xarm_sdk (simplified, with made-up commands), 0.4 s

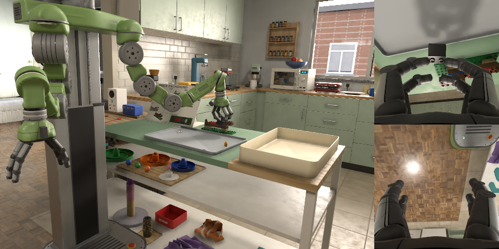R 353 -394 97, 0 0 -100, 0 100 0, 126, tips 18 -74 147, 18 74 147, -18 74 147, -18 -74 147. L 358 653 94, 5 17 -98, -97 26 -1, 25, tips 18 21 132, 18 -20 131, -18 -15 130, -18 16 130. Base. Camera 1162 -743 407, -59 78 -21, 79 61 3
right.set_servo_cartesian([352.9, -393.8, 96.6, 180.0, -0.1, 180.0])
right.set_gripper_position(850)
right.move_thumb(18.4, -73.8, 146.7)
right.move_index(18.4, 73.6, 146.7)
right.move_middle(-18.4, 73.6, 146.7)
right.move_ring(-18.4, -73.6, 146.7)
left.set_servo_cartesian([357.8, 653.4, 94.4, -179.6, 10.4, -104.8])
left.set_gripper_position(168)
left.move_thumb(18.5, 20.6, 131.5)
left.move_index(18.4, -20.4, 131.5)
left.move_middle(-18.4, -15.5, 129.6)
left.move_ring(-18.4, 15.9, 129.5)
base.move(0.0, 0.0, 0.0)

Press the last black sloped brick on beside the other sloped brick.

right.set_servo_cartesian([352.9, -393.5, 96.8, 180.0, 0.0, 180.0])
left.set_servo_cartesian([317.5, 735.0, 109.4, -179.6, 10.8, -92.2])
left.set_gripper_position(67)
left.move_thumb(18.5, 15.6, 129.5)
left.move_index(18.4, -12.4, 128.5)
left.move_middle(-18.4, -13.5, 128.6)
left.move_ring(-18.4, 14.4, 129.2)
base.move(0.0, 0.1, 0.0)
